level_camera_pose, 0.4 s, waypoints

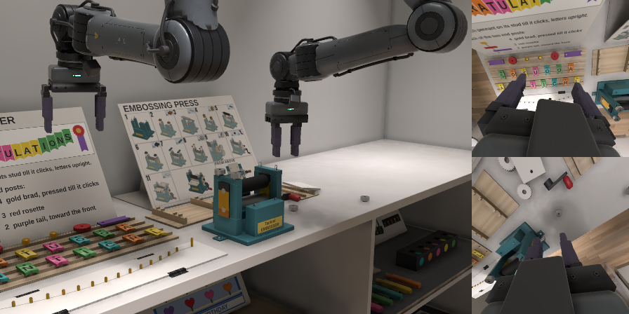R 125 251 1318, 0 100 0, 96 0 30, 38. L -336 160 1120, -7 99 7, 88 3 46, 94. Base. Camera 413, 0 20 98, 100 -1 0
R531563580500600500596500530038 L416540530493599507588503546094 B500500500

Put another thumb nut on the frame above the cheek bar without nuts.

R538583586500600500584500554038
